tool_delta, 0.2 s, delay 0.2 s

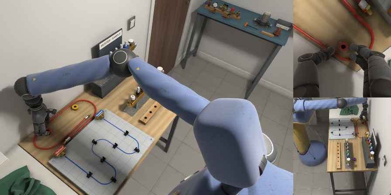R -458 1065 681, -2 100 2, 3 2 -100, 45, tips 0 -34 176, 15 33 178, -15 33 178. Camera 1118, 7 75 66, 100 -9 0

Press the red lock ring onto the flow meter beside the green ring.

R501499506500499500501t500500500i500500500m500500500
